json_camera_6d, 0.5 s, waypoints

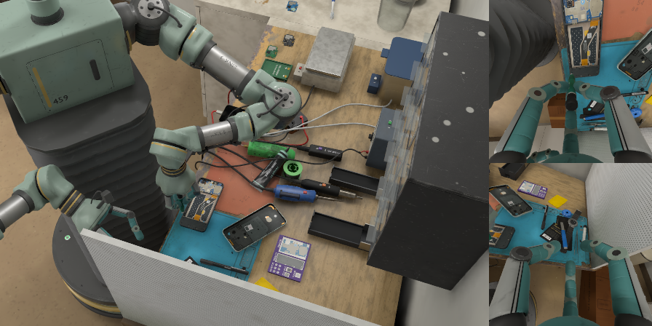R -266 192 1228, 77 61 20, -51 77 -37, 36, tips 0 -26 146, 23 13 147, -22 12 146. L -168 96 1348, -2 58 82, 100 -7 7, 6, tips 0 14 146, 9 -5 147, -8 -3 146. Base. Camera 1259, 1 -58 -82
{"right": {"position": [-0.266, 0.192, 1.228], "rotation": [0.381, -0.184, -0.906, -0.512, 0.774, -0.373], "gripper": 0.036, "thumb": [0.000, -0.026, 0.146], "index": [0.023, 0.013, 0.147], "middle": [-0.022, 0.012, 0.146]}, "left": {"position": [-0.168, 0.096, 1.348], "rotation": [-0.093, -0.815, 0.572, 0.996, -0.067, 0.066], "gripper": 0.006, "thumb": [0.000, 0.014, 0.146], "index": [0.009, -0.005, 0.147], "middle": [-0.008, -0.003, 0.146]}, "base": [0.000, 0.000, 0.000]}

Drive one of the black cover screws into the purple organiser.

{"right": {"position": [-0.266, 0.192, 1.228], "rotation": [0.382, -0.184, -0.906, -0.512, 0.774, -0.373], "gripper": 0.036, "thumb": [0.000, -0.025, 0.146], "index": [0.022, 0.013, 0.146], "middle": [-0.022, 0.012, 0.146]}, "left": {"position": [-0.166, 0.093, 1.350], "rotation": [0.927, -0.300, 0.227, 0.375, 0.762, -0.528], "gripper": 0.034, "thumb": [0.001, -0.020, 0.122], "index": [-0.021, 0.021, 0.115], "middle": [0.018, 0.017, 0.122]}, "base": [0.000, 0.000, 0.000]}
